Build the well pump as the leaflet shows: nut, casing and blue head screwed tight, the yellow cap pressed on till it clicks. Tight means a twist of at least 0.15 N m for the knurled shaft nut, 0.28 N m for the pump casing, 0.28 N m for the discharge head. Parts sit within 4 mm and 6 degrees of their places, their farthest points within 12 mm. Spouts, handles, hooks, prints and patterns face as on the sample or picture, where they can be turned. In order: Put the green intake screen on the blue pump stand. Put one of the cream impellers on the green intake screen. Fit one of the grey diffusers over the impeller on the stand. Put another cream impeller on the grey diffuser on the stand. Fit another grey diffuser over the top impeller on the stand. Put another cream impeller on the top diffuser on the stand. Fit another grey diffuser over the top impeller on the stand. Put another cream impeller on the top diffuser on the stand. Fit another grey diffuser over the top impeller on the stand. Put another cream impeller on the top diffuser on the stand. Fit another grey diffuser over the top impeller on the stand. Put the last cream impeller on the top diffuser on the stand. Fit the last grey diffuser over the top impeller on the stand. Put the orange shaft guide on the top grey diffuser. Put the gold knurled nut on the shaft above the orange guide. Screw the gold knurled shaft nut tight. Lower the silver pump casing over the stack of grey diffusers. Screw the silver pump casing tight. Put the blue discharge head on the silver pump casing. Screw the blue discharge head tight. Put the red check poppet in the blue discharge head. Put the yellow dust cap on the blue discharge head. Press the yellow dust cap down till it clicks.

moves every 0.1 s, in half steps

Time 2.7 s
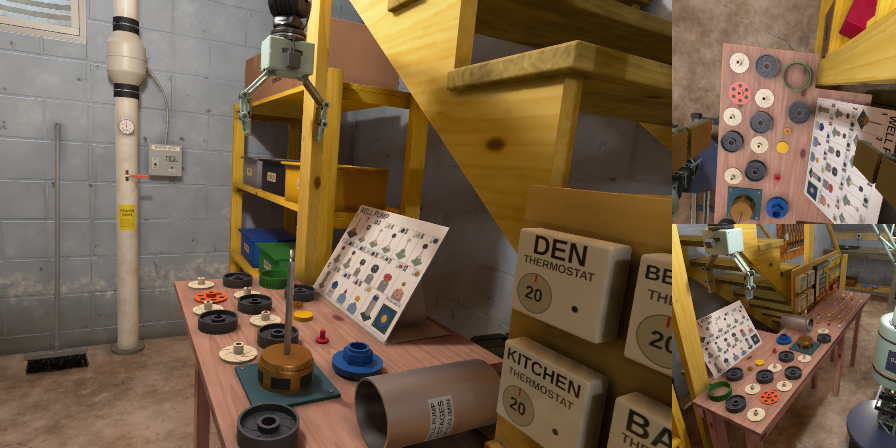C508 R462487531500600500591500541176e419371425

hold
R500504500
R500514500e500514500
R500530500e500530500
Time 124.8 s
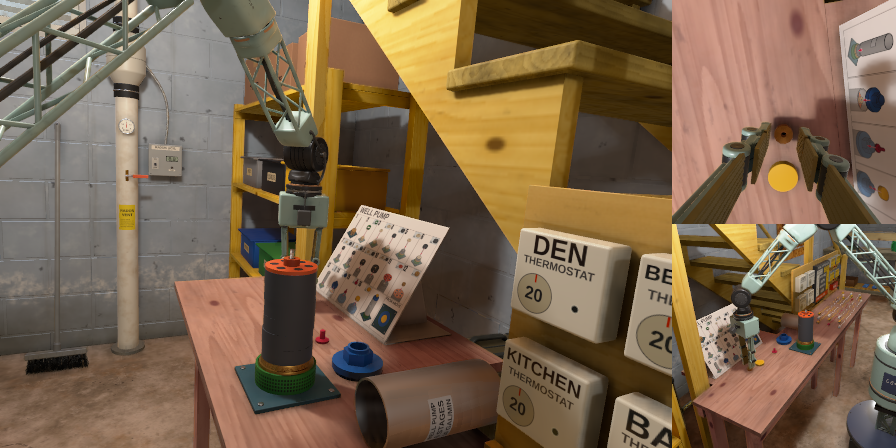C508 R478582511500600500599500516039e437418435

R501538497500500500478
R500520500
R500510500
hold
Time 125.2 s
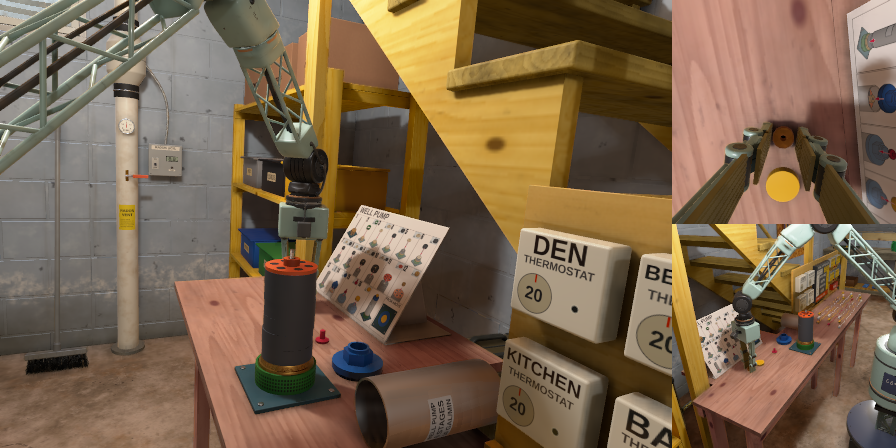C508 R479587511500600500599500516028e438421437

hold
hold
hold
hold
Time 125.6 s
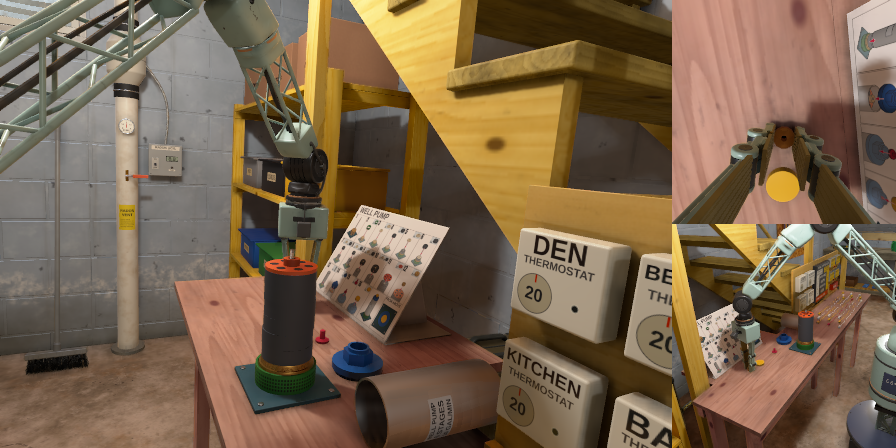C508 R479587511500600500599500516025e438420436

R500474496
R501446488500496500500
R500424462500476500500
R502424436500456500500
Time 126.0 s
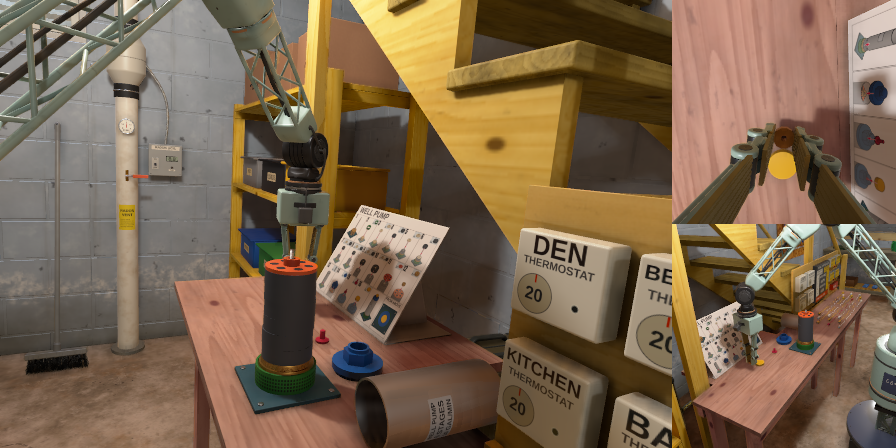C508 R479576506501600501596499527025e436414431

R505426416498444501500
R505428407496440502500
R504434405496438502500
R505434404496438500500
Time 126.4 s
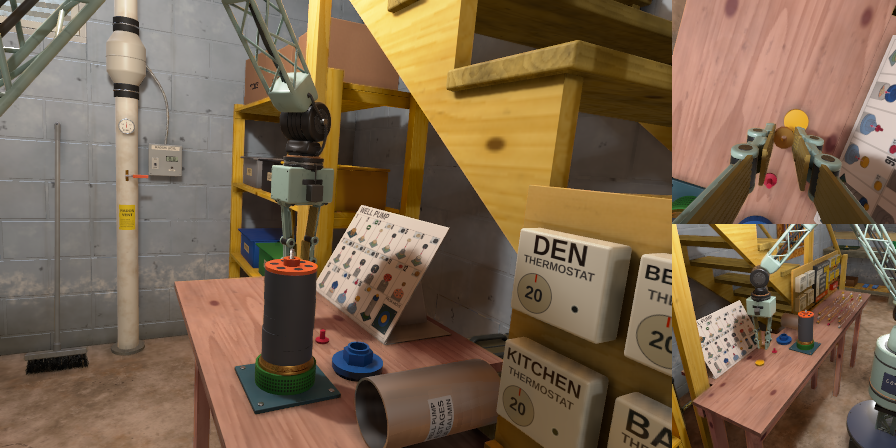C508 R479561487500600502576498565025e432400413

R506436406496440500500
R505436404494440501500
R504434405496438500500
R504434405496438500500
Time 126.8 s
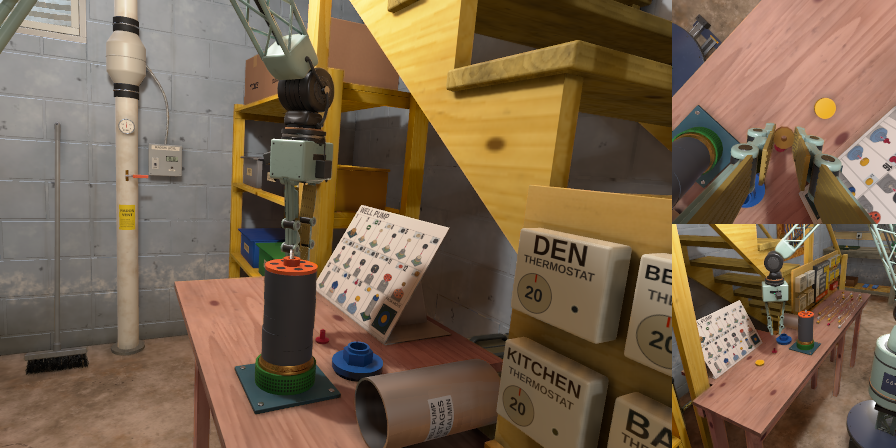C508 R480548467500600502540498592025e426389394

R504432405496438500500
R506434406496440500500
R504434402493440499500
R505436404495440498500
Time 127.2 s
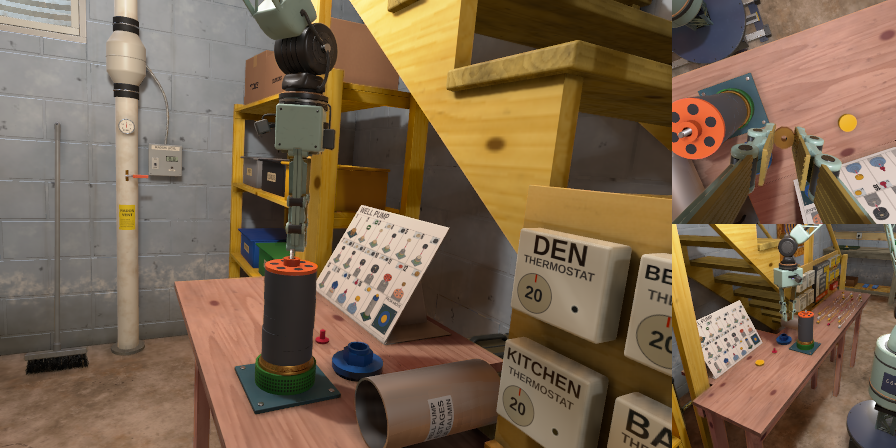C508 R481534447500600502497498600025e419381376

R504436405494438501500
R504440402494440501500
R504458398494456501500
R504480402496476500500
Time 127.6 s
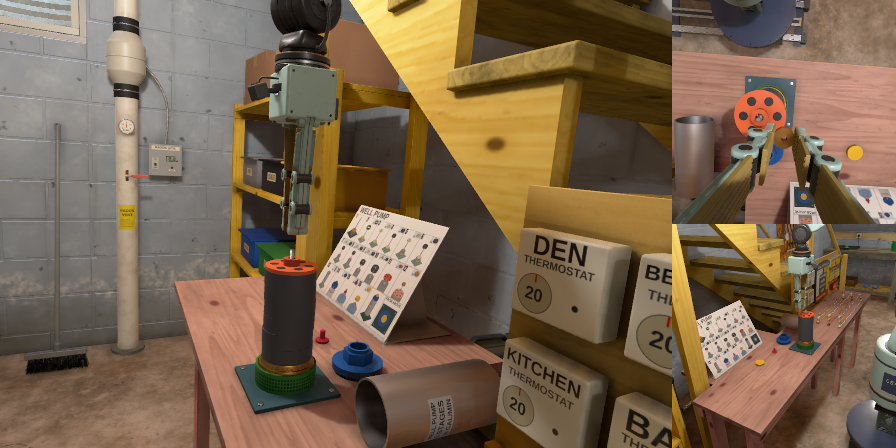C508 R482523426500600502461498592025e409375360

R505504429
R503518460
R502520483
hold
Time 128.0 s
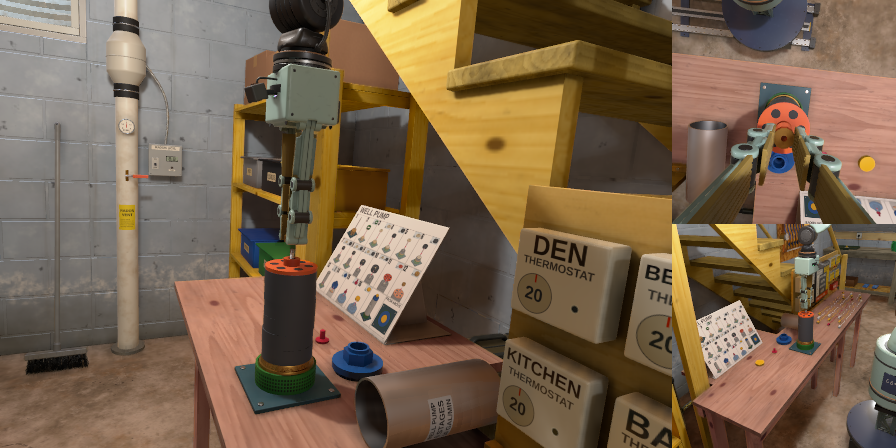C508 R482526418500600500459500591025e408374355

hold
hold
R501510502
R501520502
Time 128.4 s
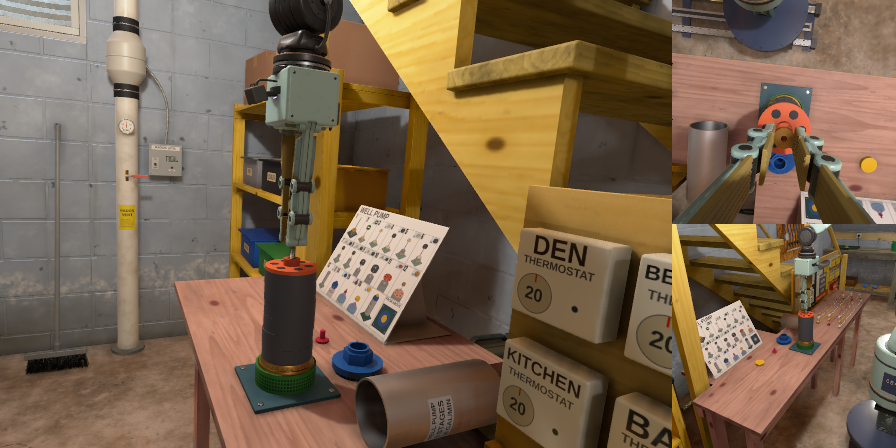C508 R482527418500600500459500591025e409374356

R501526502
R500522500
hold
hold
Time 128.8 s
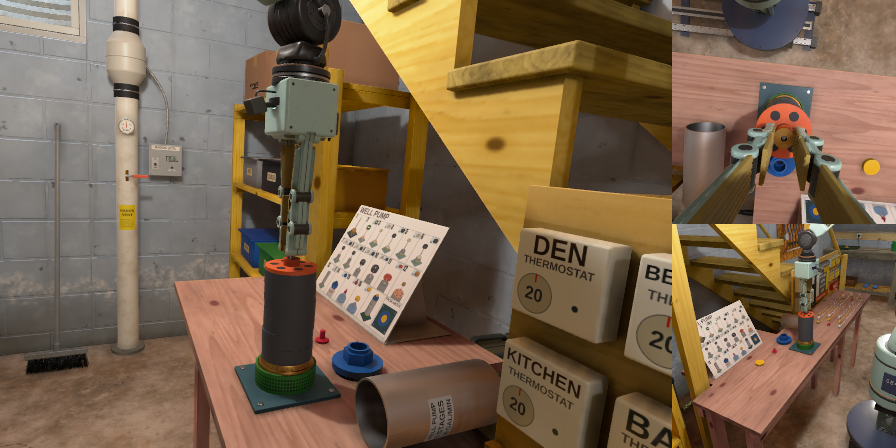C508 R482531418500600500459500591025e410375358

R500504500500532500500
R500504500500566500500
R502504499500584500500
R502504499500586500500
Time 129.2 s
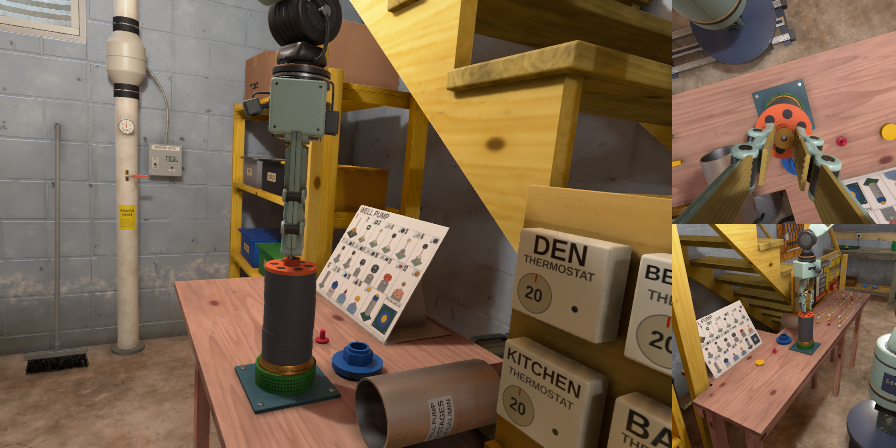C508 R482531418500600500504500600025e410375358

R500504500500584500500
R501504502500584500500
R500504500500584500500
R502504499500586500500
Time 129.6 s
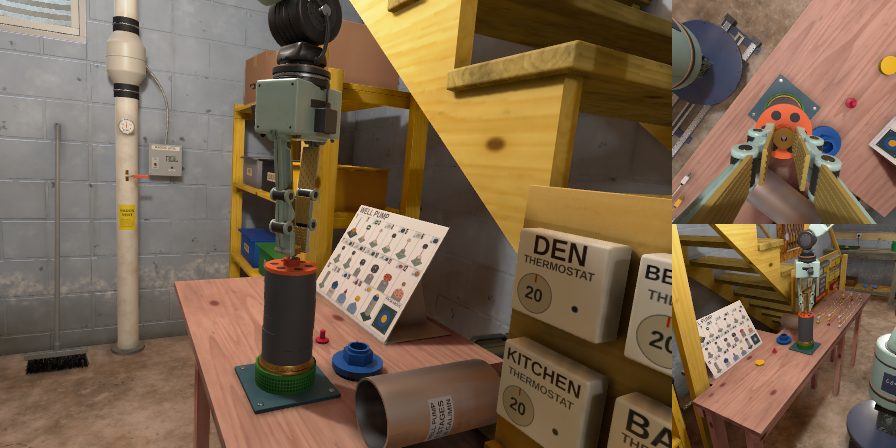C508 R482531418500600500560500580025e410375358

R502504499500586500500
R502504499500584500500
R501504502500584500500
R501504502500586500500
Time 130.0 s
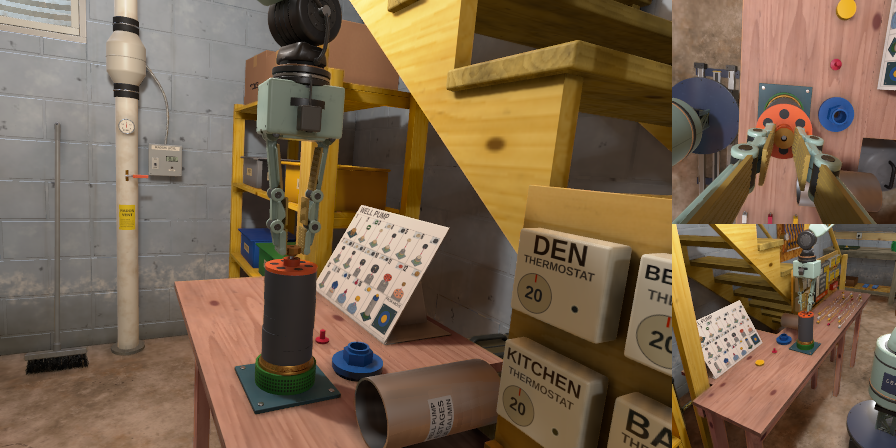C508 R482531418500600500595500530025e410375358

R501504502500586500500
R502504499500584500500
R502504499500584500500
R502504499500584500500
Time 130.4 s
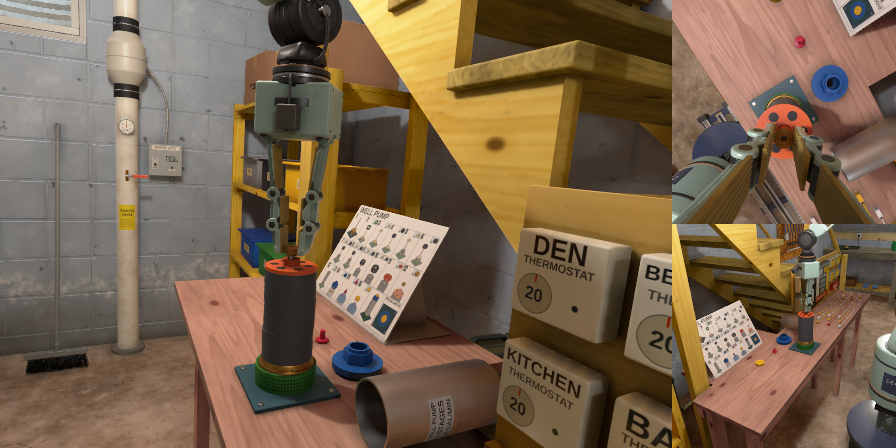C508 R482531418500600500595500470025e410375358

R501504502500586500500
R501504502500586500500
R503504501500584500500
R502504499500584500500
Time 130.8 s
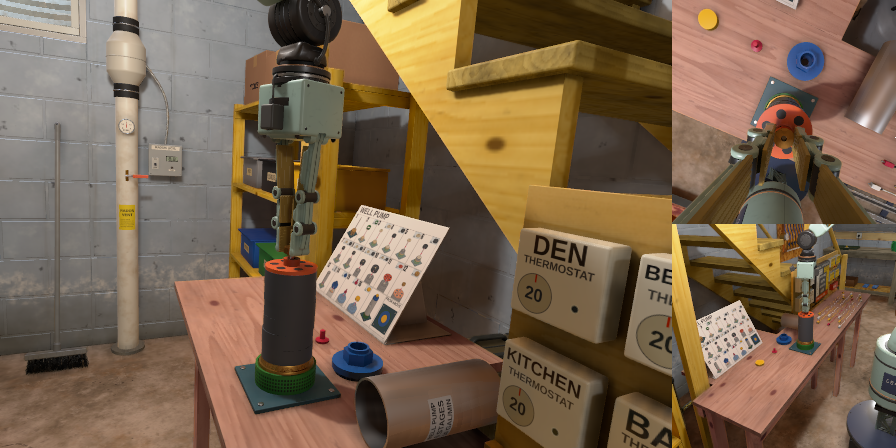C508 R482531418500600500561500421025e410375358

R502504499500586500500
R503504501500586500500
R503504501500584500500
R503504501500584500500
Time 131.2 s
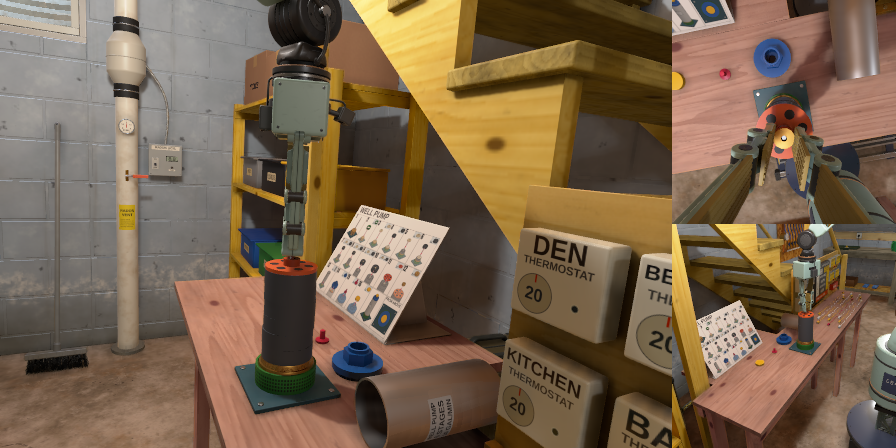C508 R482531418500600500504500400025e410375358

R502504499500586500500
R502504499500586500500
R502504499500586500500
R503504501500584500500
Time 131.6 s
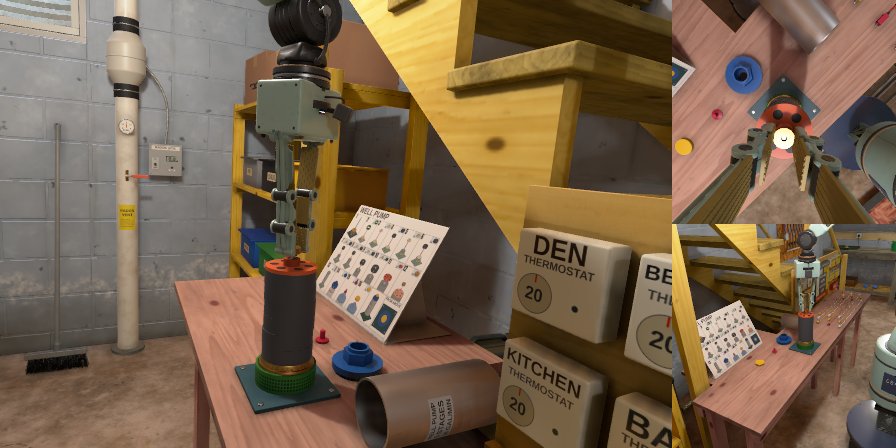C508 R482531418500600500445500416025e410375358

R502504499500584500500
R502504499500584500500
R502504499500586500500
R502504499500586500500
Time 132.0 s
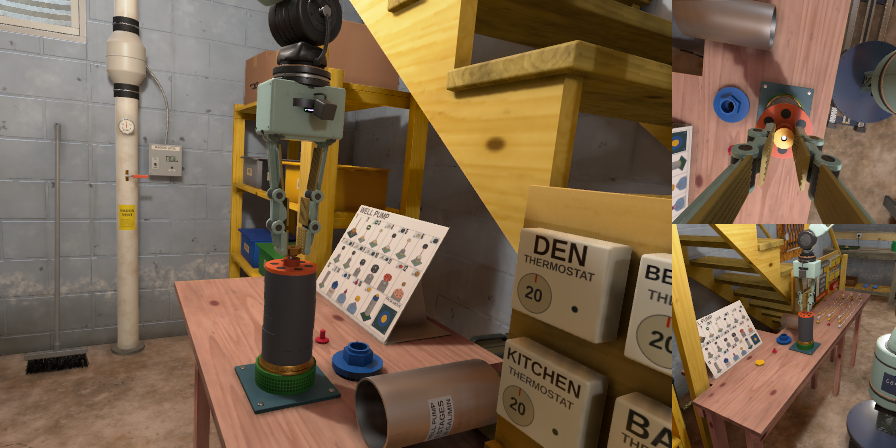C508 R482531418500600500407500463025e410375358

R502504499500584500500
R502504499500584500500
R502502499500584500500
R502502499500586500500
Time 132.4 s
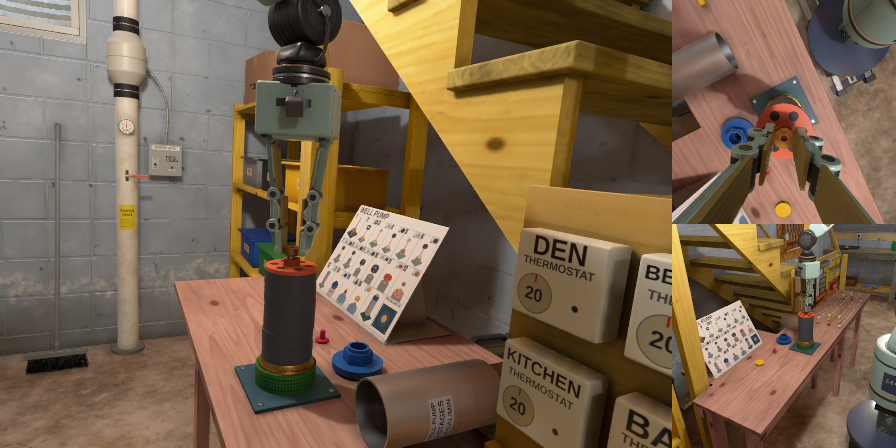C508 R482531418500600500401500515025e410375358

R502502499500586500500
R502502499500574500500
R502502499500544500500
hold
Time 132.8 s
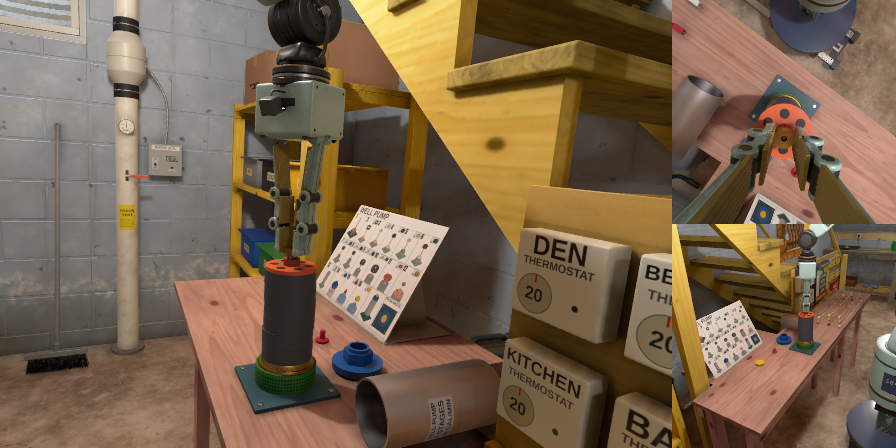C508 R482531418500600500420500561025e410375358

hold
R502502499500490500513
R502502499500474500500
R501500502500448500500
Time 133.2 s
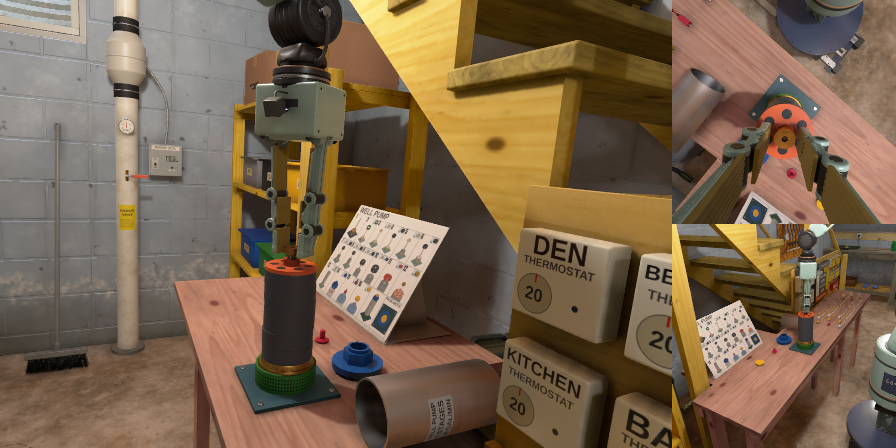C508 R482531418500600500413500550039e410375358

R501498502500428500500
R500500500500418500500
R500500500500416500500
R500500500500416500500
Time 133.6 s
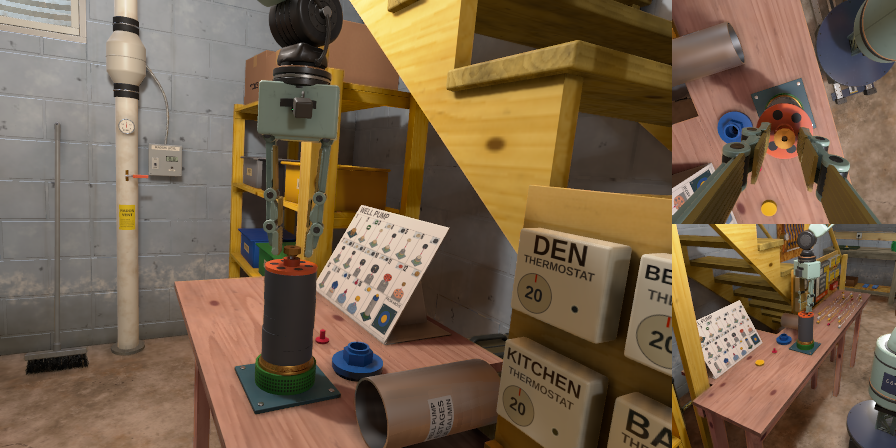C508 R482531419500600500400500493039e411375358

R500500500500416500500
R500500500500416500500
R500500500500416500500
R500500500500416500500
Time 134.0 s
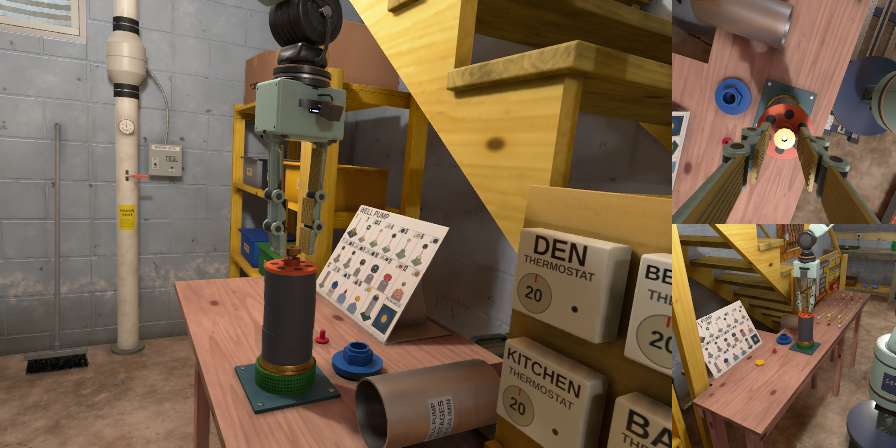C508 R482531419500600500423500436039e411375358

R500500500500416500500
R500500500500416500500
R500500500500416500500
R500500500500416500500
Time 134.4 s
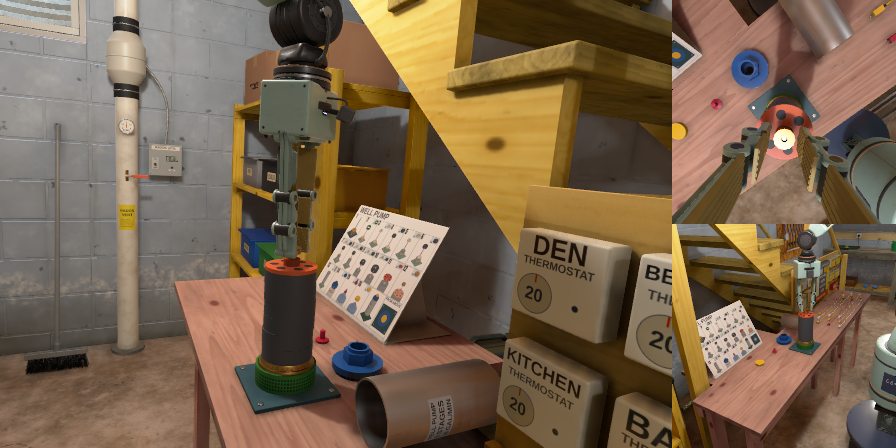C508 R482531419500600500474500403039e411375358

R500500500500416500500
R500500500500416500500
R500500500500416500500
R500500500500416500500
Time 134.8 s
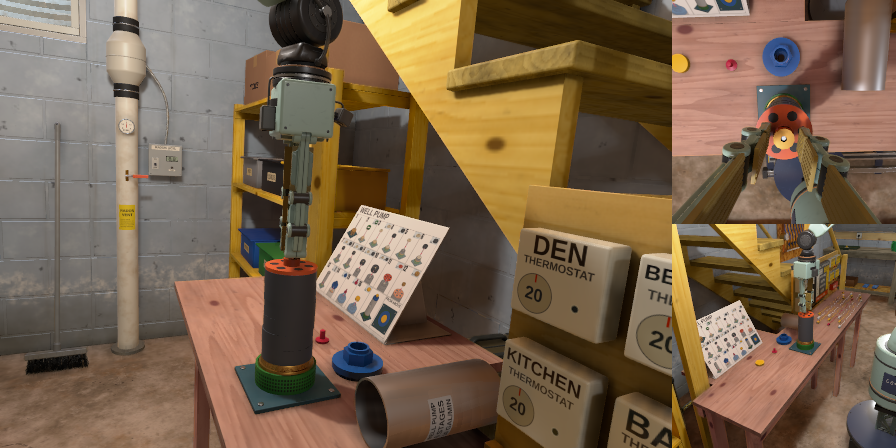C508 R482531418500600500535500406039e411375358

R500500500500418500500
R500500500500418500500
R500500500500416500500
R500500500500416500500
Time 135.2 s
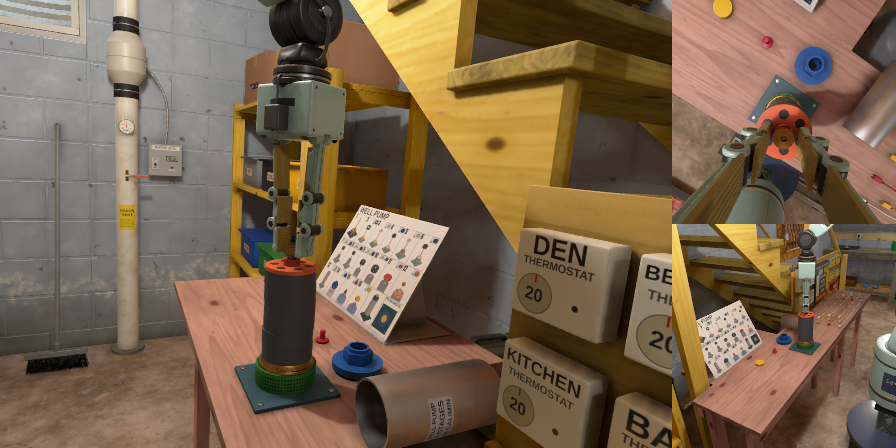C508 R482531419500600500582500443039e411375358

R500500500500416500500
R500500500500416500500
R500500500500416500500
R500500500500416500500
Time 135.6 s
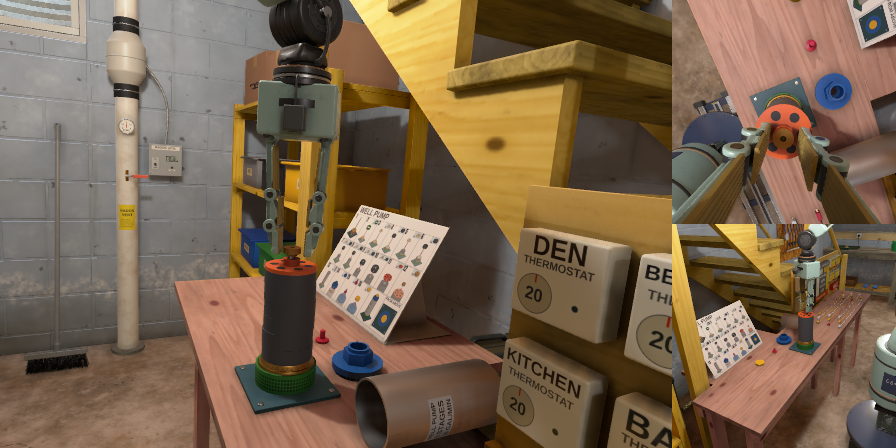C508 R482531419500600500600500501039e411375358

R500500500500416500500
R500500500500416500500
R500500500500416500500
R500500500500416500500
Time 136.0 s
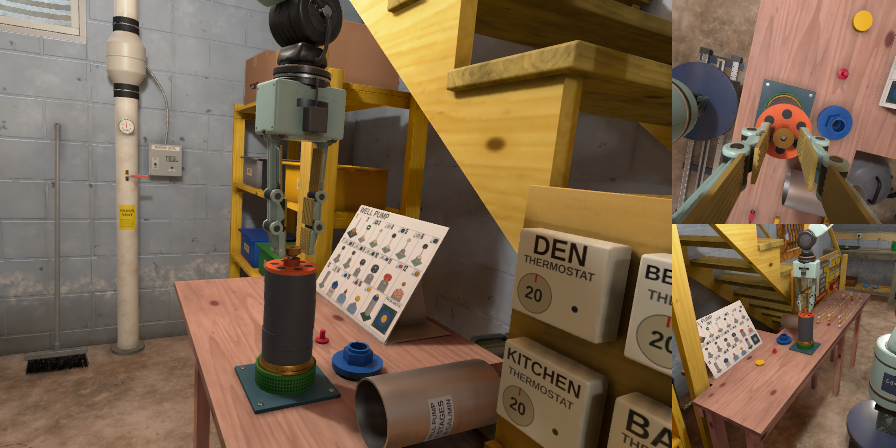C508 R482531419500600500581500559039e411375358

R500502500500416500500
R500500500500416500500
R500500500500416500500
R500500500500416500500
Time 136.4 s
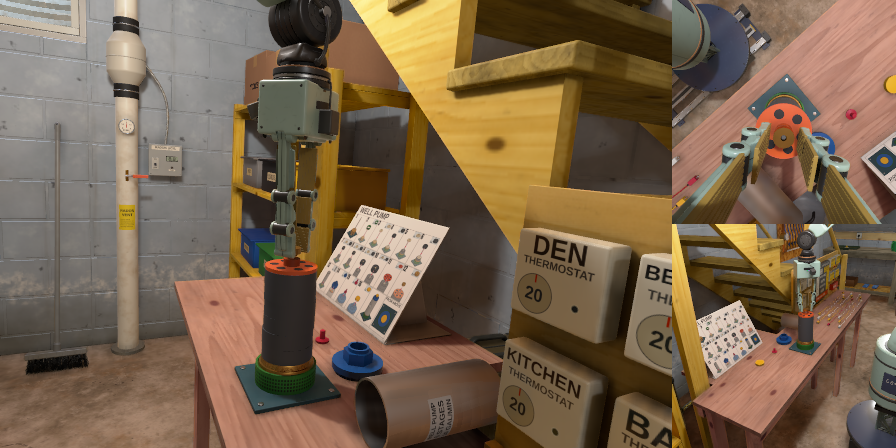C508 R482531419500600500531500595039e411375358

R500500500500416500500
R500500500500418500500
R500500500500418500478
R500500500500430500500
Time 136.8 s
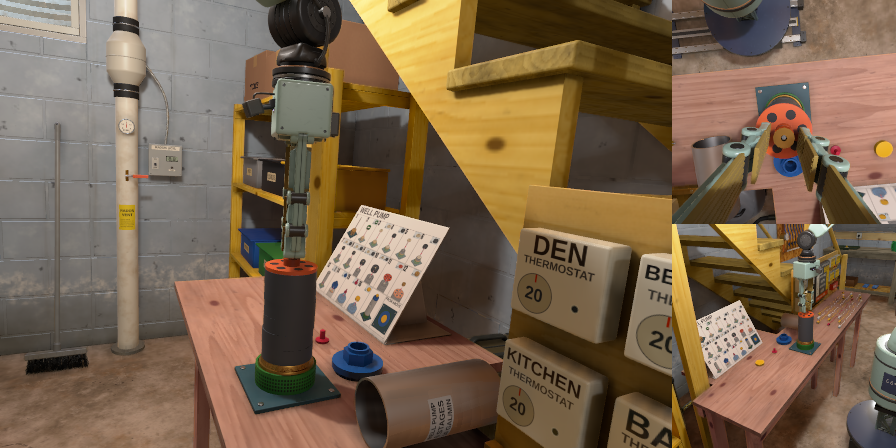C508 R482531419500600500479500598039e410375358

R500500500500452500500
R500500500500496500500
R500500500500544500500
R500500500500576500500
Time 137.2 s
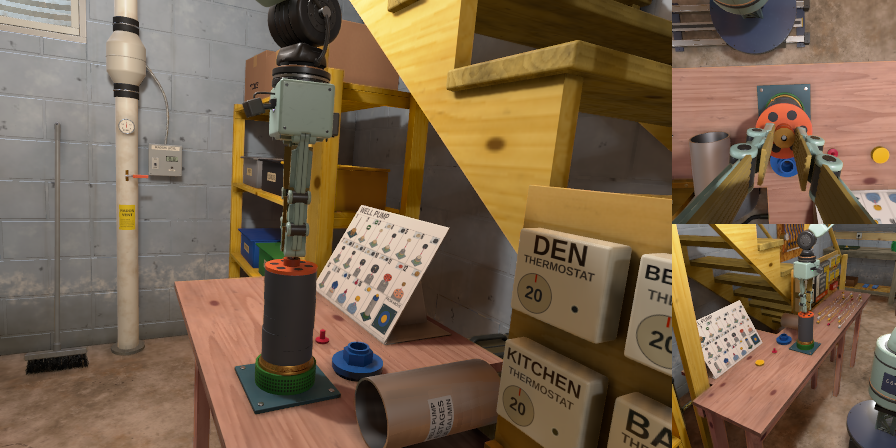C508 R482531419500600500480500598027e410375358

R500500500500586500500
R500500500500586500500
R500500500500584500500
R500500500502584499500
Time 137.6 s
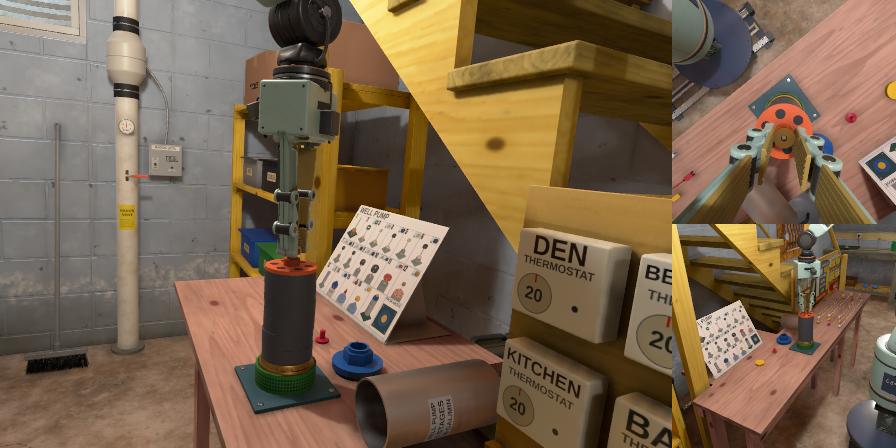C508 R482531418500600500541500591027e411375358

R500500500502584499500
R500500500500584500500
R501500502500584500500
R501500502500584500500
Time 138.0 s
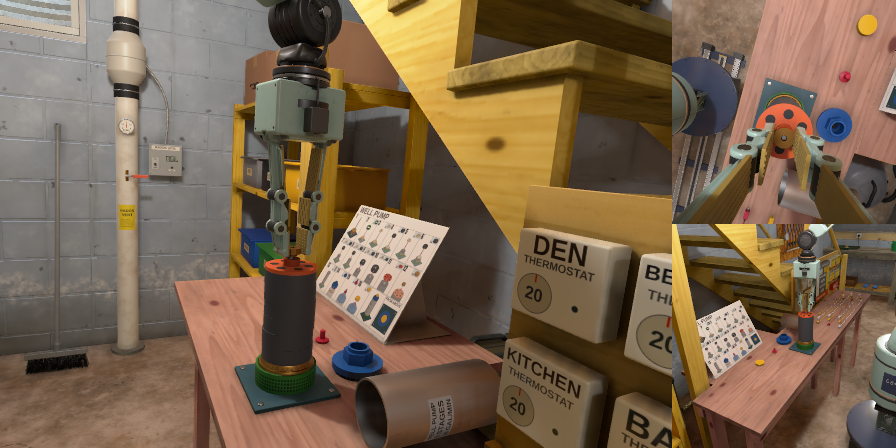C508 R482531418500600500582500557027e411375358

R501500502502584499500
R501500502502584499500
R501500502500584500500
R501500502500584500500
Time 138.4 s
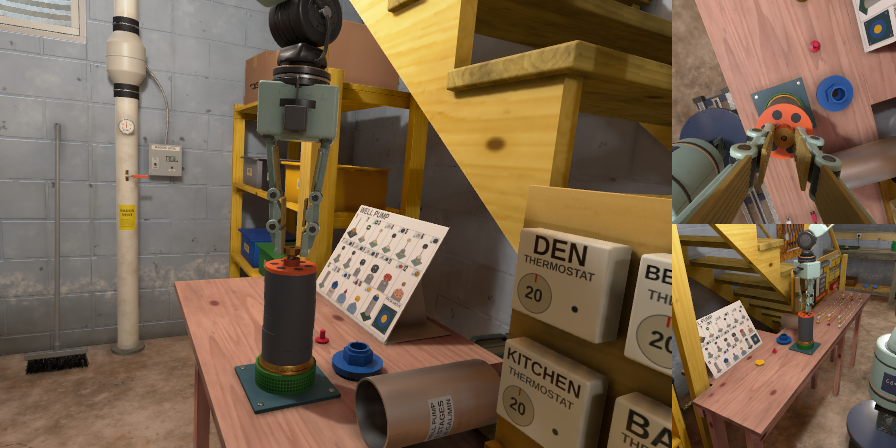C508 R482531418500600499600500491027e411375358

R501500502502584499500
R501500502502584499500
R501500502500584500500
R503500501500582500500
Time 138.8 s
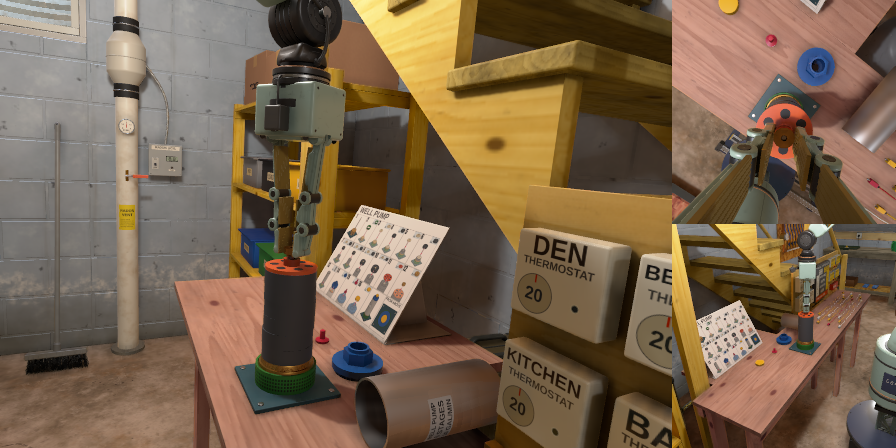C508 R482531418500600500576500435027e411375358

R503500501500584500500
R503500501502584499500
R503500501499584498500
R503500501499584498500
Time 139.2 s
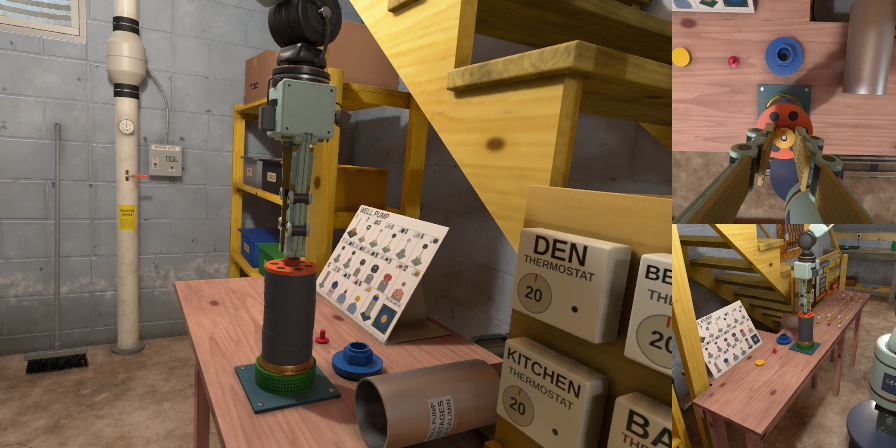C508 R482531418500600500525500403027e411375358

R503500501500584500500
R503500501502584499500
R503500501499584498500
R503500501500584500500
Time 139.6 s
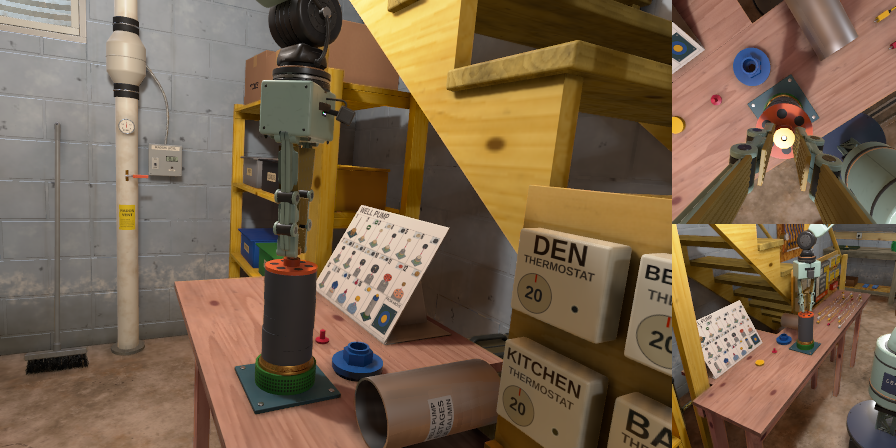C508 R482531419500600500465499406027e411375358

R503500501500584500500
R502500499499584498500
R502500499499584498500
R502500499500584500500
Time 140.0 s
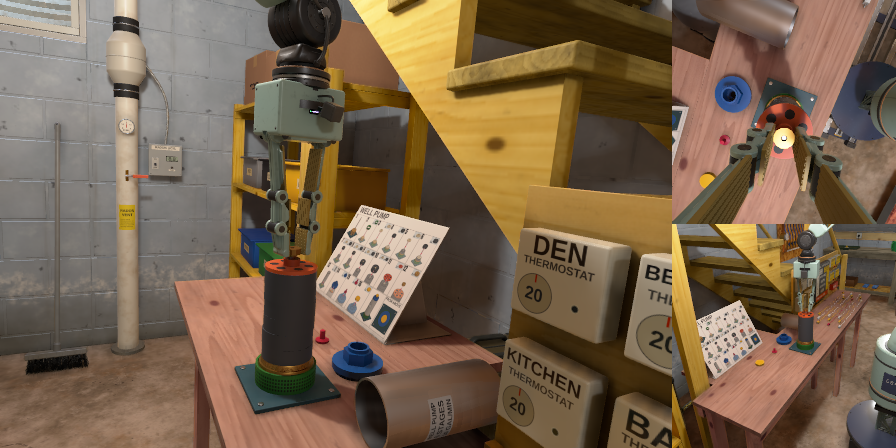C508 R482531419500600500417500444027e411375358

R502500499500584500500
R502500499499586498500
R502500499499584498500
R502500499500584500500
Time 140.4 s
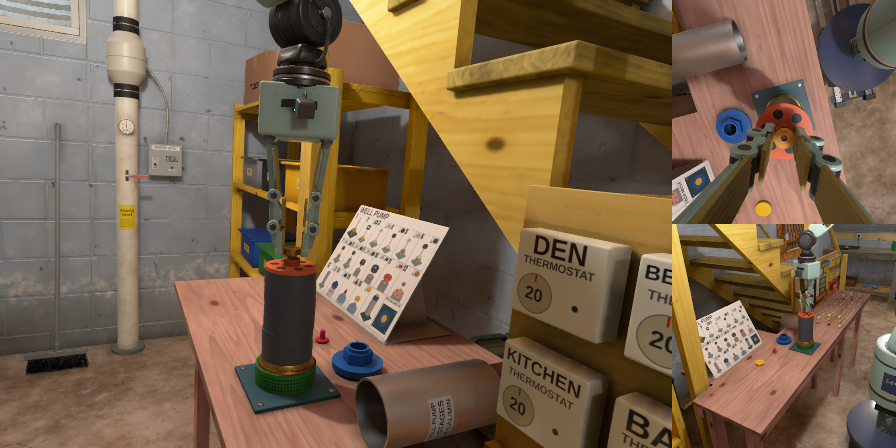C508 R482531419500600500400500503027e411375358

R502500499502584499500
R502500499500584500500
R502500499500582500500
R502500499499556498500
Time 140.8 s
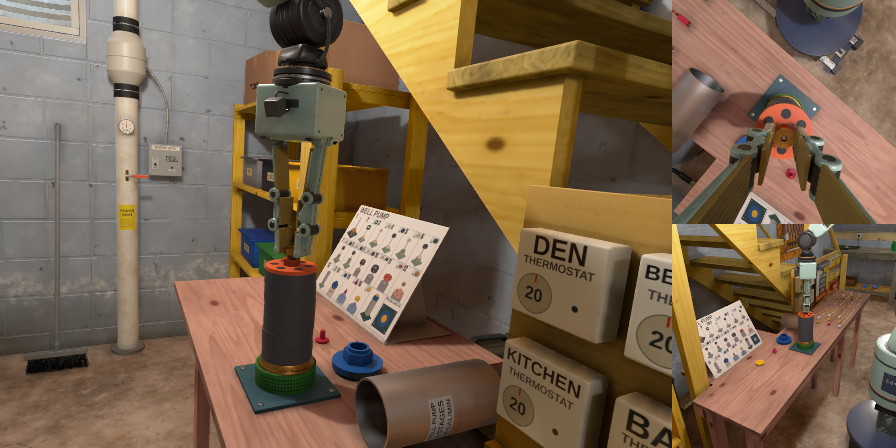C508 R482531419500600500419500558027e411375358

R500500500499524498500
hold
hold
R502500499500488500512
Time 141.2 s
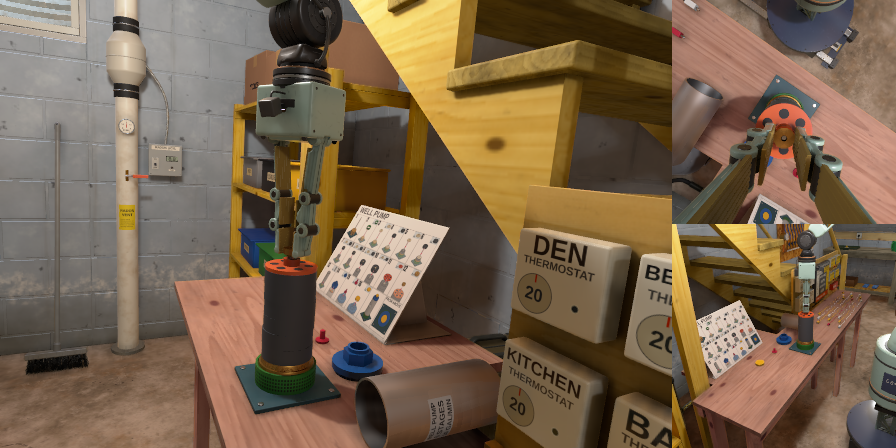C508 R482531419500600500421500562027e411375358

R502500499500472500500
R500498500499448498500
R500498500499426498500
R500500500500416500500
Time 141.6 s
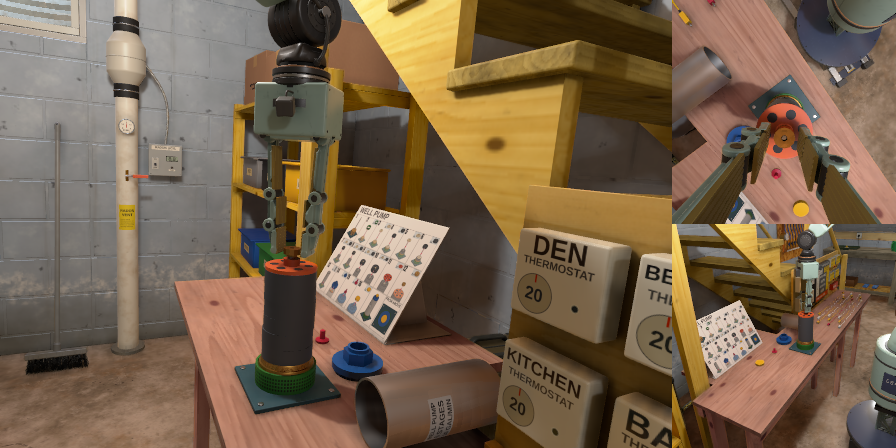C508 R482531419500600500403500524039e410375358

R500502500500416500500
R500500500500416500500
R500500500500416500500
R500500500500416500500
